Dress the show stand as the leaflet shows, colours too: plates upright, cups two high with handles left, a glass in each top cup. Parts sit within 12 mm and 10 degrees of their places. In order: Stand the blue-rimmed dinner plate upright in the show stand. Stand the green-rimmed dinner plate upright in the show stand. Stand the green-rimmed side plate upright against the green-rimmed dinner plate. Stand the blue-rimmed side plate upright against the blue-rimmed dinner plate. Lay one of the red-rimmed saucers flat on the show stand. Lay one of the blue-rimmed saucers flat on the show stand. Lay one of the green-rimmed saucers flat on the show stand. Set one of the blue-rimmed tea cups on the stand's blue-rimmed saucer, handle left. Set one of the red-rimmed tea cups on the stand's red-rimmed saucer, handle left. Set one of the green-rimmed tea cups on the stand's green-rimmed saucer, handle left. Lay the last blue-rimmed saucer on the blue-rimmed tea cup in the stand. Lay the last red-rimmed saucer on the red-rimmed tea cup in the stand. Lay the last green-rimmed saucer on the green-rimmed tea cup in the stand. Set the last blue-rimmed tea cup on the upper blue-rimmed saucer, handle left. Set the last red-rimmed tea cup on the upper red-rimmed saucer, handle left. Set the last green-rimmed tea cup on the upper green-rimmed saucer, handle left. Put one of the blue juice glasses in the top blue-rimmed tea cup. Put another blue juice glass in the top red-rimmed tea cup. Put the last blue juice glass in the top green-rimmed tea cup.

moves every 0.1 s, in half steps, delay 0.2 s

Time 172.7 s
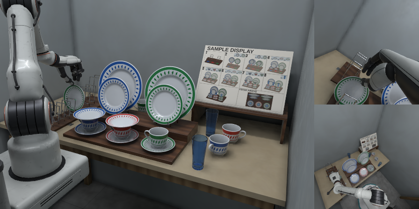C521 R385604613516592535538461584018t521547677i534586678m509586678r486557594l470555585e395502476

R500512496
R500524496
R500532498
R500534498
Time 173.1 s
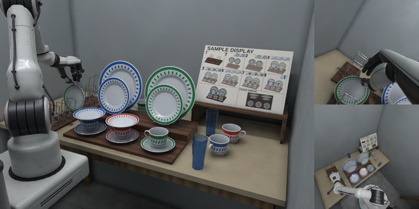C521 R385605613516592535538461584018t521547677i534586678m509586678r486557594l470555585e394502477

R502530498t500504500i500496500m500497500
R502520498t500506500i500494500m500495500
R502510498t500506500i500494500m500495500
R500502498t500506500i500493500m500495500
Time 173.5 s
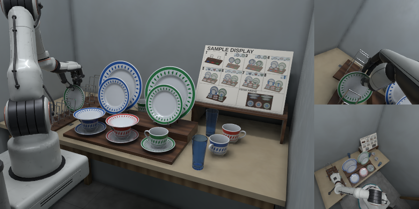C521 R385612613516592535538461584017t521547677i534585678m509585678r486557594l470555585e393504480

Rt500505500i499493500m500495500
Rt500505500i499494500m500495500
Rt500501500i499497499m500498500
Rt501515494i498491496m499494496r500501498l500500498
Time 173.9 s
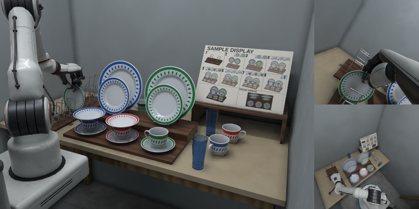C521 R385614613516592535538461584002t521555677i534577679m509579678r486557594l470555585e393504481

Rt503529488i496485493m499488493r500500496l500500496
Rt505539481i495480491m499483490r500500496l501500496
Rt505538482r500500496l501501496
Ri495480491r499500496l501501496
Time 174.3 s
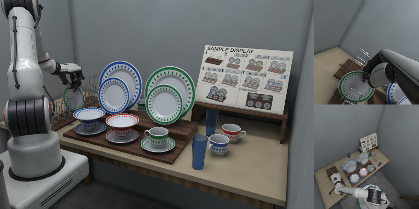C521 R385614613516592535538461584000t521557676i534575678m509576677r486557592l470555583e393504481

Rr499500496
Rr500501496l500501497
Ri497479491r500501496l500501497
R502496498
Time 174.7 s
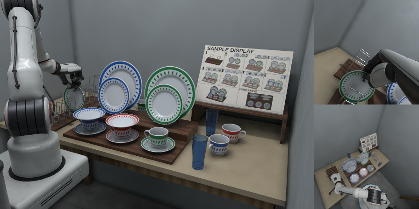C521 R385614613516592535538461584000t521558676i532575678m511576677r486557586l470556578e393504481

R502492498500502500500r500501497l500501497
R504486500496502504500
R504476502489500505500i494481492m496483491r499502498l500501498
R508464505483500506500
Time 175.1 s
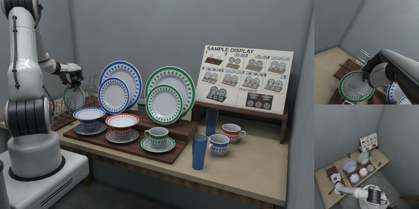C521 R385614613516592535538462584000t521558676i535574678m511576677r486558582l469558574e393504481

R507454507479500510500
R505442511481500510500t507537483i494482492r500502499l500501499
R505432513485498507500
R509428509491500505500
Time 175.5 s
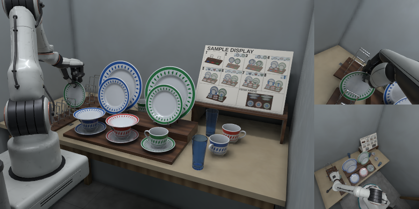C521 R386608614511596524541474587000t520558676i535574678m508576677r486559580l469559573e395503480

R516432502495506506500
R523444492497512508500
R532462479499518514500
R544478464496524520500
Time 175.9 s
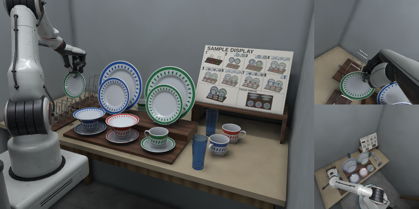C521 R388594616507598517543482588000t520558676i534574678m508576677r486561580l468560572e397502478

R555488451496528522500
R560492444494528524500
R564496436494528524500
R567498432494530524500
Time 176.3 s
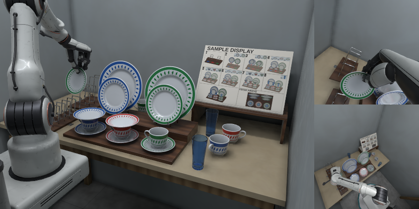C521 R396588609496599514559491580000t520558676i534574678m508576677r486561580l468560572e401499472

R569502432494530522500
R571504431494530522500t508538482i494481491
R573504429494530522500
R573506427494530522500
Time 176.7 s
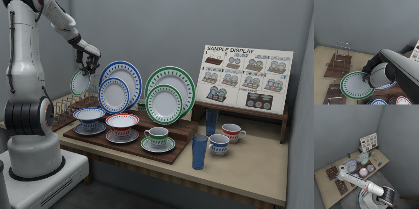C521 R409588596481597513576505565000t520558676i534574678m508576677r486561580l468560572e405496462

R573508429494530522500
R575512427494530522500
R577514427494530522500
R577516429496530522500
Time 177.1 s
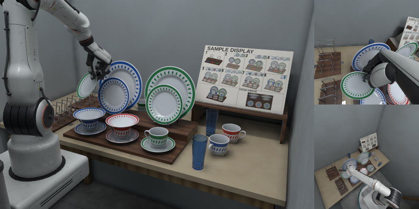C521 R424590581468593516586521546000t519558676i532575678m508576677r486561580l468560572e407494451

R579516429496530522500
R579518429496530522500
R577520429496530522500
R577524429496530522500
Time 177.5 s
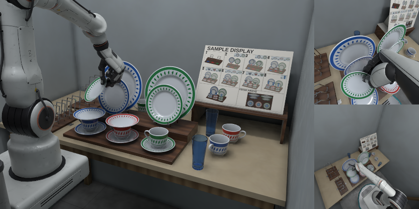C521 R440593566457587523589538526000t519558676i532575678m508576677r486561580l468560572e407494444

R577524429498530520500
R575524429498532520500
R575524427498532522500
R575526427500530522500
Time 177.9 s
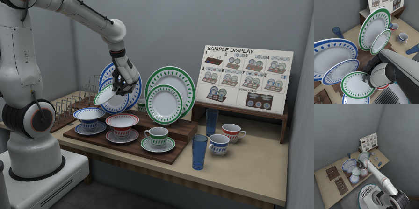C521 R456597552449579533585553505000t519558676i532575678m508576677r486561580l468560572e407494443

R576528425500530522500
R574528425500530520500
R571528427500530520500
R569528426502530522500
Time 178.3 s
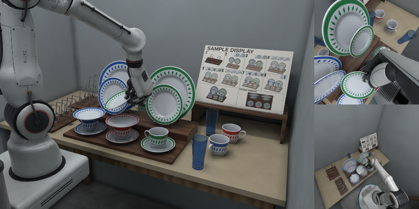C521 R472602537445570546573567487000t519558676i532575678m508576677r486561580l468560572e410494445

R569528426502530522500
R567530426502530522500t510537483i497480491m500484492
R563530430502530520500
R561530434502530520500
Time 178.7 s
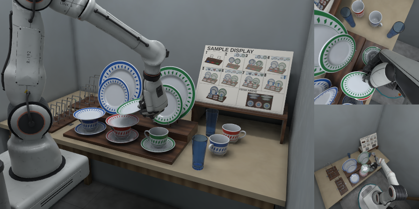C521 R488608522446559560556578474000t519558676i532575678m508576677r486561580l468560572e419495447

R554530437504530522500t508538482m497483491
R550530441504530520500
R541528450504528518500
R530522463502522516500
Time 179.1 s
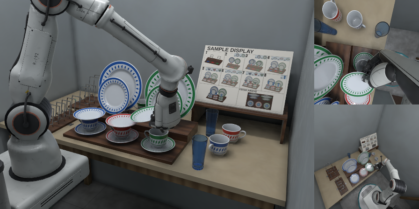C521 R502614508452548573535587466000t521557676i536573678m510576677r486561580l468560572e432498447

R516516477501514512500
R509506489502508504500
R500502496500504502500
hold
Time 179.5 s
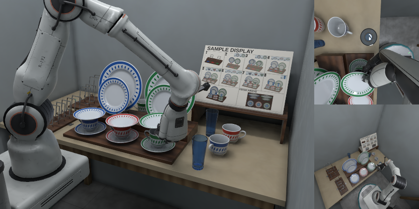C521 R509619500459541582518591463000t521557676i536573678m508576677r486561580l468560572e441501445

hold
hold
hold
hold
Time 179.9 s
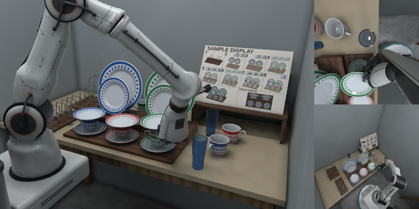C521 R510619499460541582517591463000t521557676i536573678m508576677r486561580l468560572e442501445

R496498502
hold
R498500502
hold
hold
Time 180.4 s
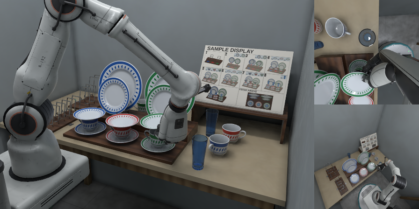C521 R509619500460541582517591463000t521557676i536573678m508576677r486561580l468560572e441501445

R498508500500502502500
R498520500498504504500
R498530500497506508500
R498534500497508508500t507529488i494485494m500487494
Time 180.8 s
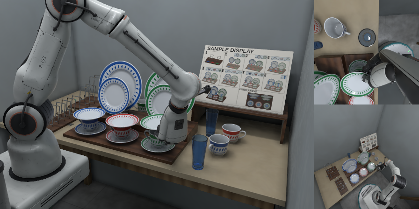C521 R509621500461541582515591462000t521557676i536573678m508576677r486561580l468560572e442501445

R498526500498506504500t502510497i498495498m500496498
R498512500t500499500i501500500m500501500
Rt500499500i501501500
Rt500499500i500502500m500502500
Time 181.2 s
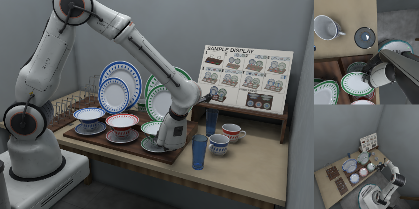C521 R509627500463541583510591460000t521556677i535574678m508577677r486561580l468560572e446503446

Rt500499500i500502500m500502500
Rt500495499i501509500m500506500r500499502l500499502
Rt500491499i499513499m500510500r500500505l501496504
Rt501493500i498509499m500508500r500499506l501497507
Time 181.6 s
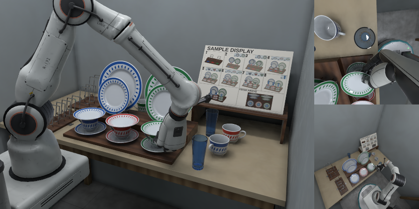C521 R509627500463541583510591460003t521554677i536577678m508580678r486561580l468560572e446503446

Ri498503500m501503500r500495506l502497506
Rm501499500r500496506l501499507
Ri499499500r500499507l501500505
R500498496l500500503
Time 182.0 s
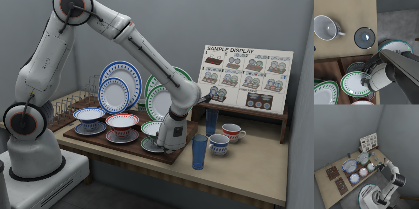C521 R509627500463541583510591460020t521546676i535588678m509588678r486557588l470555580e446503446

R505498488l500500502
R510496479
R513494471498500502500
R513486467
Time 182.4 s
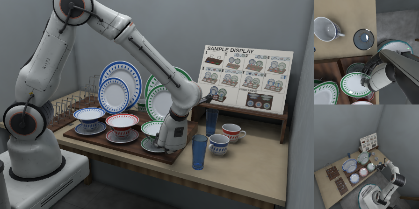C521 R510627498463541583510591460020t521546676i534587678m509587678r486557593l469555584e446504446

R515474467
R515458473498498498500
R514446481494496495500t500496500i500504500m500503500
R518438496489492491500t500491500i500509500m500509500
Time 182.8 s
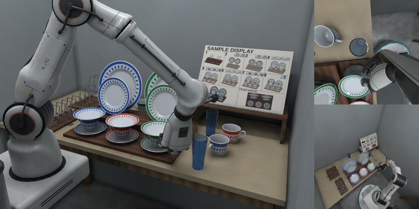C521 R514623491462542583510591459020t521546676i534587678m509587678r486557594l469555585e447504444

R527436509485488487500t500486500i500514500m500514500
R538440520480484482500t500484500i500516500m500516500
R548446527476482480500t500483500i500517500m500517500
R553458531474482477500t500483500i500517500m500517500
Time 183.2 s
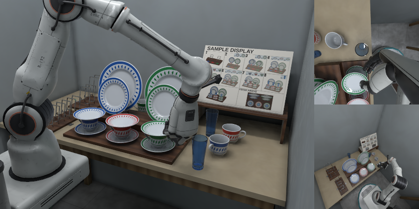C521 R519611490461552576520585452043t521535677i534599678m509599678r486557594l469555585e441501444

R557472534474482477500t500482500i500517500m500517500
R559486534476482478500t500485500i500514500m500514500
R559496534476484476500
R557506532476484474500
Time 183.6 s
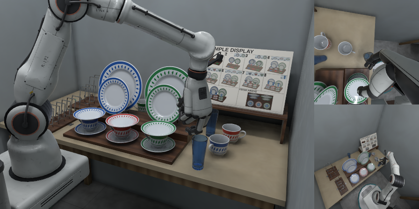C521 R531604496462572558540569440088t521512677i534621678m509621678r486557594l469555585e442502449

R555516531476484474500
R553526529476484476500
R552534527476484476500
R552540527476482474500
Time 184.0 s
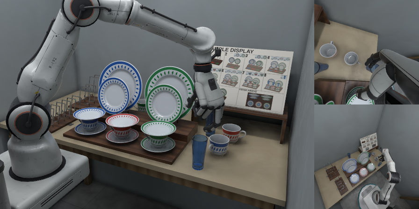C521 R544607501470587539559549436099t521506677i534627678m509627678r486557594l469555585e447505456

R550546525476482474500
R548548523476482474500
R546548521478484474500
R538546520480484476500
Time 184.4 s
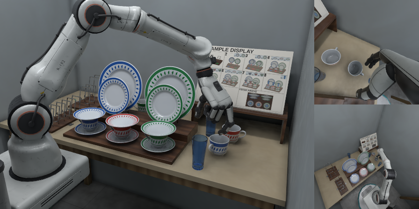C521 R556617506482597518574526438099t521506677i534627678m509627678r486557594l469555585e452510464

R530544517482484478500
R519534512486488483500
R508522505491494489500
R502508500
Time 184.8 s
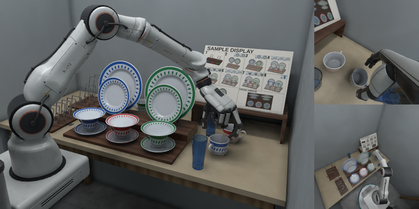C521 R565626509496600503584504446099t521506677i534627678m509627678r486557594l469555585e457516471

R498502498
hold
hold
hold
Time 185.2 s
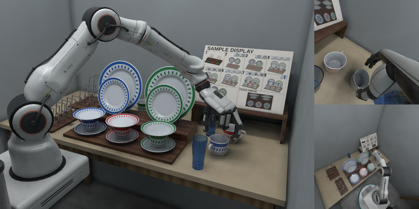C521 R566628510500600500585500447099t521506677i534627678m509627678r486557594l469555585e457517473

hold
R498498496
hold
R498498496
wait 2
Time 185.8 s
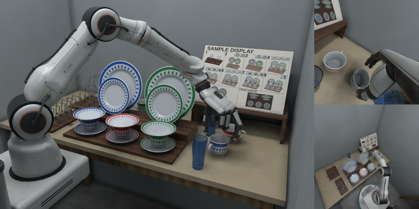C521 R566629509500600500585500447099t521506677i534627678m509627678r486557594l469555585e457517473

hold
R496504500
R496512502
R496522502500498498500
R496528502
R496530500
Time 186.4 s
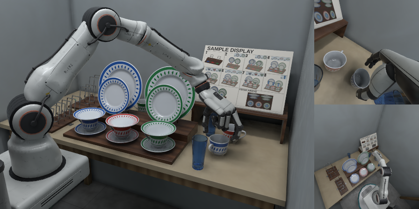C521 R566630509499600500585500447099t521506677i534627678m509627678r486557594l469555585e458518473

R498524500t500504500i500496500m500497500
R498516498t500509500i500490500m500492500
R498510498t500513500i500487500m500488500
Rt500511500i500487500m500488500
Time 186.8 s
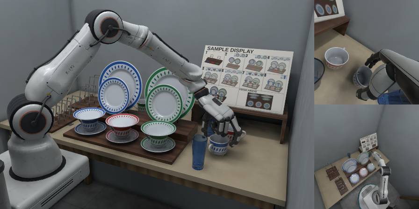C521 R566636510500600500585500448098t521507677i534626678m509626678r486557594l469555585e459520474

Rt500510500i500495500m500488500
Rt501500500i499500500m500501500
Rt500507499i499499500m500500499r500500497l501501497
Rt500513499i499495500m500497499r500500496l501501496
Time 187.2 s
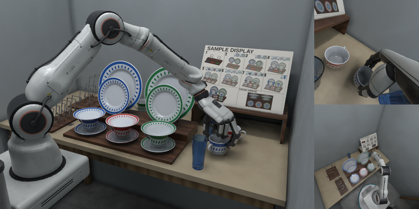C521 R566638509500600500585500448074t521518677i534613678m509613678r486557594l469555585e460520474

Ri500494500m500495499r500500496
Rt501514499i500490499m500491499r500500496l501501496
Ri500490499r500500496
Rt501515499r500501496l501501497
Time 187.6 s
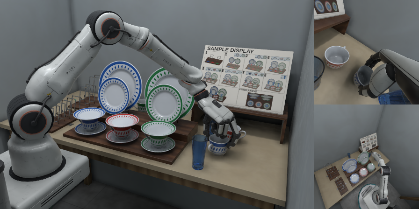C521 R566638510500600500585500448073t521520677i533614678m509615678r486557590l470556581e460520474

Rr500501496l500501497
Rr500501496l500501497
hold
Rr499501497l500501497
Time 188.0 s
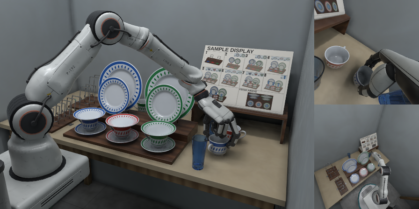C521 R566638510500600500585500448072t521519677i534612678m509613678r486558585l470558577e460520474

hold
R498496500r499502498
hold
hold
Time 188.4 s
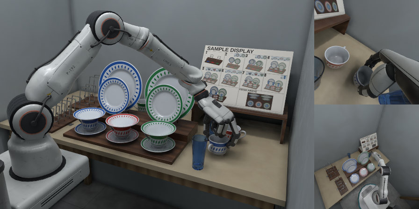C521 R566638510500600500585500448072t521519677i534612678m509613678r486559581l469559573e460520474

R498496500
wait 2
R496492498
R496486500500502500500
R488470503500506500500
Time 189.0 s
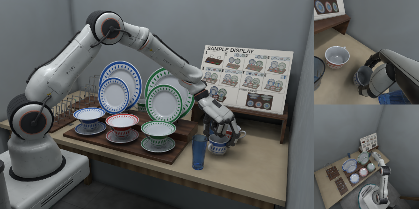C521 R566638510500600500585500448072t521519677i534612678m509613678r486560580l469559573e460520474

R475456510500510500500
R456438518500516500500
R439428526498522502500
R424424533498524502500
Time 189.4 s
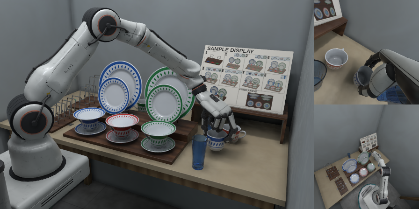C521 R563631511501600500582500443072t521519677i534612678m509613678r486560580l469559573e457518474

R416430538500524502500
R412436538500524502500
R410442537498524502500
R406448537498524502500
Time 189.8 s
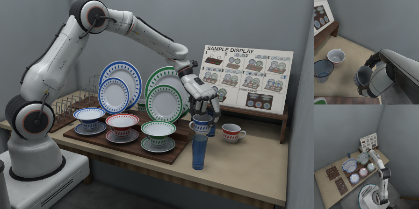C521 R547616518501600500571499429072t521519677i534612678m509613678r486560580l469559573e448512475

R402456537500524502500
R398466536500524504500
R394474534500522504500
R394484534500522504500
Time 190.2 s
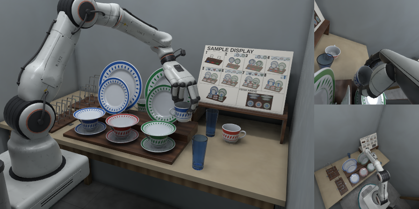C521 R526606526502600499557498418072t521519677i534612678m509613678r486560580l469559573e439508477

R390490532502524502500
R391496530502524502500
R389498527500522504500
R389502525500522504500
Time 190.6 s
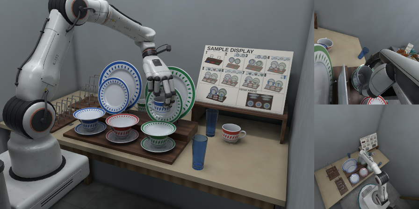C521 R504603534502600500542499409072t521519677i534612678m509613678r486560580l469559573e432506479

R391502526502522502500
R391502524502520502500
R389502521502520504500
R387502521502522504500
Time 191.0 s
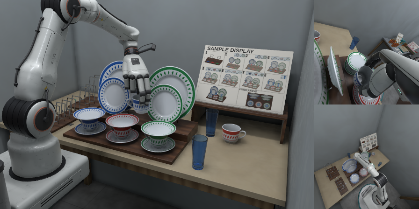C521 R480603540502600500526499404072t521519677i534612678m509613678r486560580l469559573e425506481

R387502521502522502500
R387502521500520502500
R390500519500520504500
R390500519502522504500
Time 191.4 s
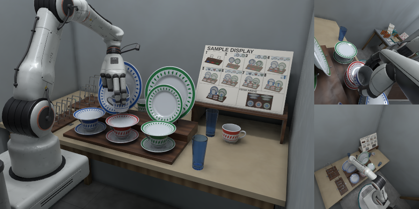C521 R456604544502600500511500401072t521519677i534612678m509613678r486560580l469559573e419505482

R390502517502522504500
R398506516502522504500
R408506515500522504500
R435506510500518504500
